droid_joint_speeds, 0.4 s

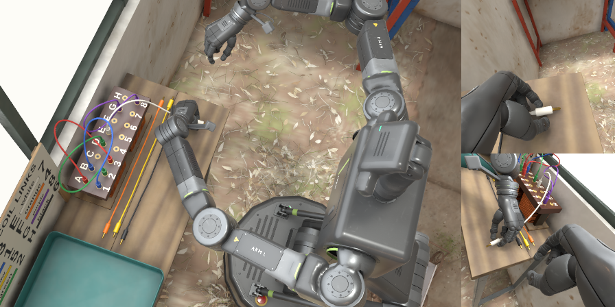R joints 63 72 -59 90 115 -59 -35, 491 -341 157, -4 25 -97, 72 68 14, 9, tips 15 30 124, 16 65 125, 6 44 74, -10 41 66, -21 39 59. L joints 71 -7 -82 44 100 -52 -28, 496 -188 17, -28 -13 -95, -33 94 -3, 8, tips 15 -30 125, 16 -63 126, 6 -44 75, -10 -40 66, -21 -39 60. Torso joints 257. Base. Camera 341 439 1509, 1 -35 -94, -94 -32 10

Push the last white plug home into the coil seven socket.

[0.00, 0.00, 0.00, 0.00, 0.00, 0.00, 0.00, 0.90, 0.000, 0.000, 0.000, 0.000, 0.000, 0.000, 0.000, 0.000, 0.000, 0.000, 0.000, 0.000, 0.000, 0.000, 0.000, 0.00, 0.00, 0.00, 0.00, 0.00, 0.00, 0.00, 1.00, 0.000, -0.015, 0.000, 0.000, 0.013, 0.000, 0.000, 0.000, 0.000, 0.000, 0.000, 0.000, 0.000, 0.000, 0.000, 0.000, 0.000, 0.000, 0.000]
